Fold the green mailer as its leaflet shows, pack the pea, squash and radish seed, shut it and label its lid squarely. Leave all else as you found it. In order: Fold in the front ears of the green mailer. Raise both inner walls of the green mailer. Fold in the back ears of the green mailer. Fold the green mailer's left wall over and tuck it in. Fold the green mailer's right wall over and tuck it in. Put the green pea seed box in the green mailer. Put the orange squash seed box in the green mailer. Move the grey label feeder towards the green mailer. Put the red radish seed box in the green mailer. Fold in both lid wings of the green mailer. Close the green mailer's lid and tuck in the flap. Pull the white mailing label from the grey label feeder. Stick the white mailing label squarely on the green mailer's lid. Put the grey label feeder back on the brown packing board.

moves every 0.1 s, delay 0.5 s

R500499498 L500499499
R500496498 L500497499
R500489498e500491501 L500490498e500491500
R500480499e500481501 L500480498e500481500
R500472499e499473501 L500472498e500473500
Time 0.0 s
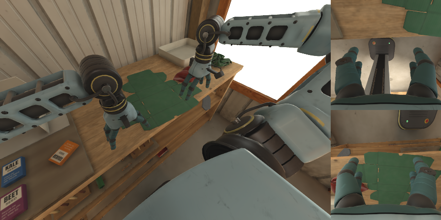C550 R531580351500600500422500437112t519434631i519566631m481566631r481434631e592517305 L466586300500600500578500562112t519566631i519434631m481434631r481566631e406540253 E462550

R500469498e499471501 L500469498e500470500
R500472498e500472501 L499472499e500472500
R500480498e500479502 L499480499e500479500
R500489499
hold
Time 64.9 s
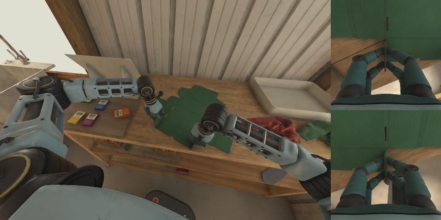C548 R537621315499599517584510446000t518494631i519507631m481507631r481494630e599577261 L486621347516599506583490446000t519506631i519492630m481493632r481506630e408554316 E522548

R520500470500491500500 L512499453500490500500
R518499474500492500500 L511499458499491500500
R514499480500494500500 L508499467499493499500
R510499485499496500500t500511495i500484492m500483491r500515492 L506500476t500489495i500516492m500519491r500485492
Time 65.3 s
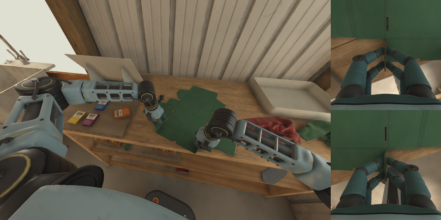C548 R541621308498598517587510452000t518494631i519507631m481507631r481494630e606576255 L489621337516599507587490452000t519506631i519492630m481493632r481506630e407554315 E522548

R506500491t500504499i500495498m500494498r500505498 L503500485500497500500t500496499i500505498m500507498r500495498e504499503
Rt500499500i500501500m500501500r500499500 Lt500501500i500499500m500499500r500501500e504496503
R501500497500499500500t500497500i500503500m500503500r500497500 L501500496500499500500t500503500i500497500m500497500r500503500
Rt500495500i500505500m500505500r500495500 L500500498t500505499i500495499m500495499r500505499
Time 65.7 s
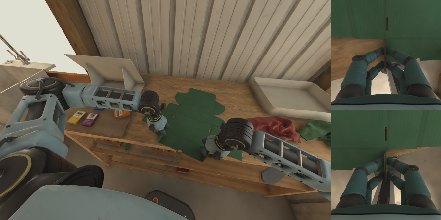C547 R548621299496598518592511462000t518494631i519507631m481507631r481494630e612575246 L493621323515599509592490461000t519506631i519492630m481493632r481506630e409555317 E522548

R500499499t500488499i500512499m500511499r500488499 Lt500513500i500488500m500488499r500512500
Rt500491500i500509500m500509500r500490500 Lt500510500i500491500m500490499r500510500
Li500495500m500494499
Rm500502500 Li500499500m500499500
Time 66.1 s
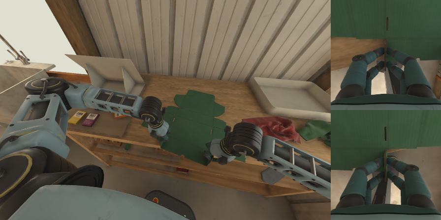C547 R549621297496599517592510463001t518492631i519509631m481509632r481492631e613574244 L494621319515598510593490463001t519507631i519491631m481491632r481508631e410555318 E522548

hold
hold
hold
L500499499
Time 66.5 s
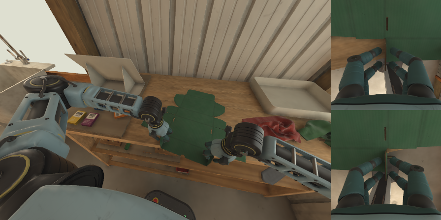C547 R549621297495598517593510464021t518481631i519518631m481519631r481482631e614574244 L494621319515598509593489464022t519519631i519481631m481481631r481518631e410554318 E522548

hold
R501496499t500498500i500502500m500502500r500498500 L500496500t500502500i500498501m500498500r500502501
R507478500500500503500 L496478505498501498500
R517461502500500507500 L489461513495501495500r500502500
R538460505500499515500t500499500 L476460530490502489500i500499500
R558472507500498522500 L464471546484502484500
R574487511501497527500 L455487559482503480500
R582498514502497528500 L452498566482502479500
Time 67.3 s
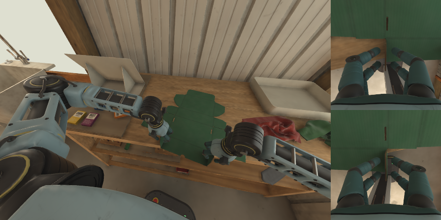C547 R550620297495598517593511464024t518480631i519520631m481520631r481480631e614573243 L493620319515598509592489464024t519521631i519480631m481480631r481520631e410554317 E522548

R584507518504498525500 L453508570486502480500
R581516519505499520500 L456516569490501482500
R571527518505500514500 L462527562494500486500
R558534514504500509500 L468534551497500490500
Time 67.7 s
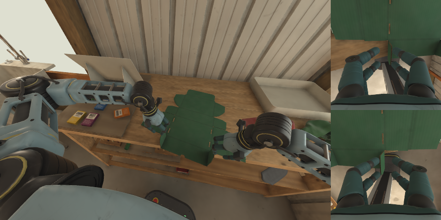C547 R563610299476596515590528465026t518479631i519521631m481521631r481479631e621567230 L485610330528596495589472464026t519521631i519479631m481479631r481521631e398552308 E522548

R541532510503500505500 L477532535
R525524505 L486524521
R512514502501500501500 L493514510
L497507504501500500500
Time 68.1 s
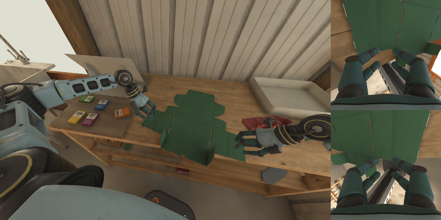C547 R587613305454587518581550468026t518479631i519521631m481521631r481479631e622567220 L472613351546587481581450469026t519521631i519479631m481479631r481521631e395555305 E522548

hold
L500500499500500500500
R500500499
hold
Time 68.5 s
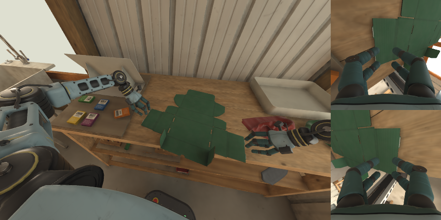C548 R597621308449584519578554469026t518479631i519521631m481521631r481479631e621569221 L466621359551584480578446469026t519521631i519479631m481479631r481521631e398558308 E522548

R500501499 L500501499
R501509499 L500509501e504501503
R502518499 L500518502e507503506
R501524499500501500500 L501524501e509504508
R498524500 L503524500e508506506
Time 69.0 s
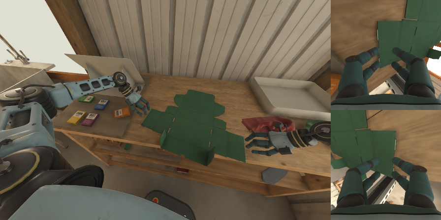C547 R598622308449584520578555469026t518479631i519521631m481521631r481479631e621570221 L466622360551584480578446469026t519521631i519479631m481479631r481521631e398558308 E522548

R493517502 L507517497
R488509504 L511509494
R484504505 L515504492
R482502506 L518502492
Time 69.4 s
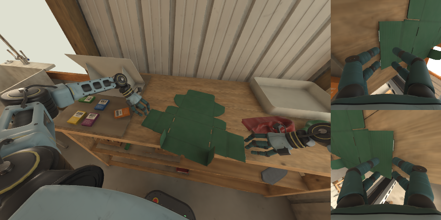C547 R599627308449584520578555469026t518479631i519521631m481521631r481479631e621571221 L466628361551584480578445469026t519521631i519479631m481479631r481521631e399559309 E522548

R484498506i500503501m500503501 L515498493i500497501m500497501
R488493504 L512493495m500496501
R489488504m500501501 L511488495i500498501
R490484503i500499501 L510484495i500501500
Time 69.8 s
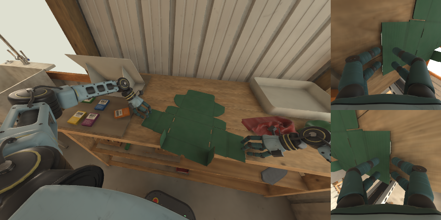C547 R596630310449584520578554469024t518479631i519519630m481519630r481479631e620573223 L469630360551584480578446469024t519521631i519481630m481481630r481521631e401560311 E522548

R490480503i500496500m500494500 L509480495i500505500m500505500
R490477502i500492499m500491499 L509477494i500509499m500509499
R489478502i500488498m500487498 L509478494i500512498m500512498
R490482502i500486498m500485497 L509482494i500514497m500514497
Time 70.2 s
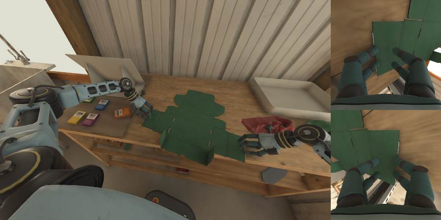C547 R593628311450584520578554468032t518479631i519527632m481528632r481479631e620573224 L472628359550585480579447469032t519521631i519472632m481472632r481521631e401559311 E522548

R499487499i500485497m500484497 L500487498i500516497m500516497
R509493495i500484496m500483496 L491493502i500517497m500517497
R516502492i500485496m500483496 L483502506i500516497m500516497
R519509491i500489497 L480509507i500512497m500512497
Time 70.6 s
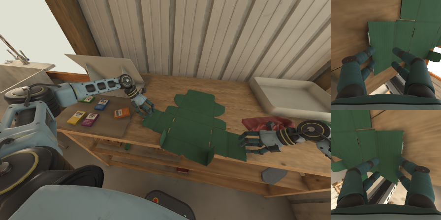C547 R592623311451585520579553468035t518479631i519530633m481531633r481479631e620571224 L473623358549585481579447469036t519521631i519469633m481469633r481521631e400558310 E522548

R516510492i500495499 L483510506
R512508494i500504501m500504501 L488508504i500496501m500496501
Ri500508502m500508502 L493505501i500492502m500492502
R503502498m500508502 Li500492502m500492502
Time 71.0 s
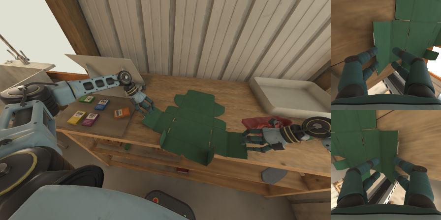C547 R593620310450584520578554469023t518479631i519518630m481518630r481479631e621570223 L472620359550584480579446469023t519521631i519482631m481482631r481521631e399557309 E522548

Rm500505501 Li500495501
hold
hold
R500510499 L499509500
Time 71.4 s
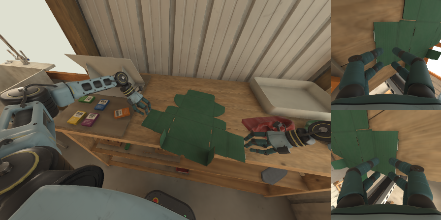C547 R597623309449584520578555469021t518479631i519516630m481516630r481479631e621570221 L467623361551584480578446469021t519521631i519484630m481484630r481521631e399558309 E522548

R500519499 L498518501
R499524499 L500524500
R497522500 L503522498
R493515502 L507515496
R489508503 L510508494
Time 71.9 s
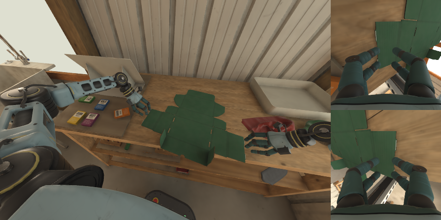C547 R598623309449584520578555469025t518479631i519520631m481520631r481479631e621570221 L467623361551584480578446469025t519521631i519480631m481480631r481521631e399558309 E522548

R486503504 L513503493
R484502505i500502501m500502501 L514502493i500498501m500498501
R487498505i500503501 L513498495i500497501m500497501
R489494504m500502501 L511495495
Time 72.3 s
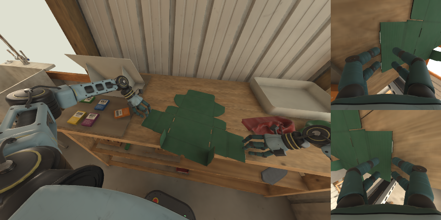C548 R597630309449584520578555469025t518479631i519520631m481520631r481479631e620573222 L468630361551584480578445469025t519521631i519480631m481480631r481521631e400560310 E522548

R491492504m500500501 L509492496
R492490503m500497500 L508490496
R493488502i500496500m500494500 L507489496i500504500m500505500e500494501
R493487501i500493499m500492499 L506487496i500507499m500508499
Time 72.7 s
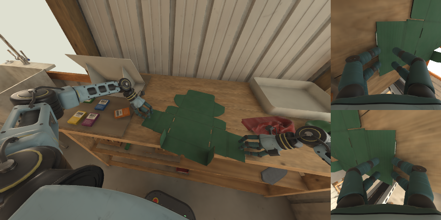C547 R594630311450584520578554469027t518479631i519522631m481522631r481479631e620573224 L471630360550584481579446469026t519521631i519478631m481478631r481521631e401560311 E522548

R494489500i500490499m500489498 L505489496i500510498m500511498
Ri500488498m500487498 Li500512498m500513498
Ri500486498m500485497 Li500514497m500514497
Ri500485497m500484497 Li500515497m500516497
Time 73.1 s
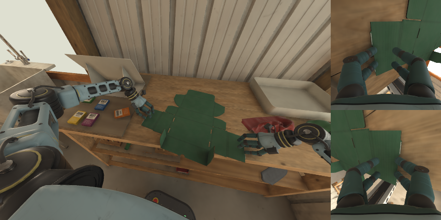C548 R593628311450585520578553468033t518479631i519528632m481529632r481479631e620573224 L472628359550585480579447469033t519521631i519472632m481472632r481521631e401559310 E522548

Ri500484497m500482496 Li500516496m500517496
Ri500483496m500482496 Li500517496m500518496
Ri500483496m500481495 Li500518495m500519495
Ri500483495m500481495 Li500518495m500519495
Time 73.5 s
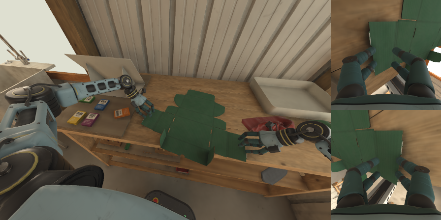C547 R592625311451585520579553468034t518479631i519529633m481529633r481479631e620572224 L472625359549585481579447469034t519521631i519471633m481471633r481521631e400558311 E522548

Ri500482495m500481494 Li500518495m500519495
R492499502m500480494 L507498496i500518495m500519495
R490495503i500483495 L509494495i500518495m500519495
R487491504i500483495m500481494 L512490494i500518495m500519495
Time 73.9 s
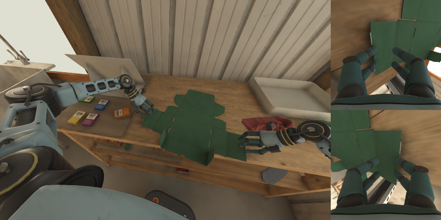C547 R593625311451585520579553468031t518479631i519526632m481526632r481479631e620572224 L472625359549585481579447469031t519521631i519474632m481474632r481521631e401558311 E522548

R485487505i500483495m500481494 L514487493i500518495m500519495
R483486506i500483496m500481495e500497505 L516487492499501497500i500518495m500519495
R482487506m500481495e500497506 L517487491i500518495m500519495
R482490506 L517490492
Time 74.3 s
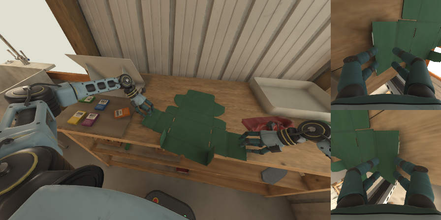C547 R593624311451585520579552468028t518479631i519523631m481524631r481479631e620571224 L472624359549585481579448469028t519521631i519477631m481476631r481521631e400558311 E522548

Rm500488497 L515496493m500513498
Ri500499501m500496501 Li500502500m500504501
Ri500507504m500504504 Li500494504m500495504
Ri500512506m500509506 Li500489506m500489506
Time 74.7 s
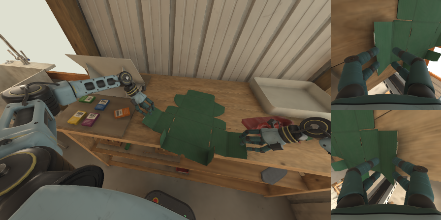C547 R592619312452585520579552468023t518479631i519518630m481519630r481479631e621570225 L474620359549585481579448469024t519521631i519481630m481481630r481521631e401556311 E522548

Ri500516507m500513507 Li500485507m500485507
R497504500500500500500i500519507m500516507 Li500482507m500482507
Ri500521507m500518507 Li500480506m500481507
Ri500521506m500518506 Li500481506m500481506
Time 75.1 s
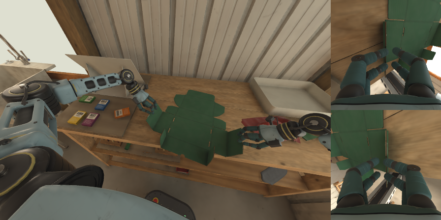C547 R588617313450584520578554469007t518479631i519502624m481502624r481479631e621570226 L477617358550584480578446469007t519521631i519498624m481499624r481521631e401556312 E522548

Ri500519504m500516505 Li500483504m500483505
Ri500514503m500511503 Li500487503m500487504
R493506502
R490498503i500498500m500495500 L509499495i500502500m500502501
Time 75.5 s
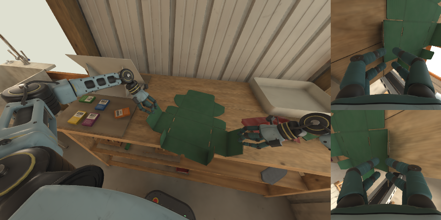C547 R589616314450584520578554469017t518479631i519512629m481513629r481479631e621570227 L477616358551584480578446469017t519521631i519487629m481488628r481521631e401556312 E522548

R485490505i500492499m500488499 L514491493i500508500m500508500
R477486508i500487498m500484498 L522486490i500513499m500513499
R470486511i500485498m500481498 L529486487i500516498m500516498
R464491513i500484498m500480497 L535491484i500518498m500519498
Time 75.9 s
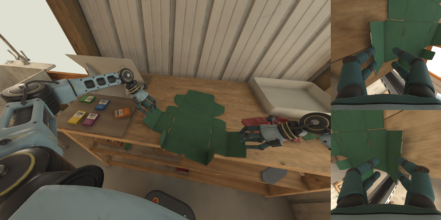C547 R589617313451585520579553469040t518479631i519535633m481535633r481479631e621570226 L477617358549585480579447469038t519521631i519466633m481466633r481521631e401556311 E522548

R462497514i500486498m500483497 L538497483i500516497m500517498
R469501512i500493499m500490498 L531501486i500509498m500510499
Ri500499500m500496500 Lm500503500
R502499497i500503501m500503501 L497500499i500498500m500498500
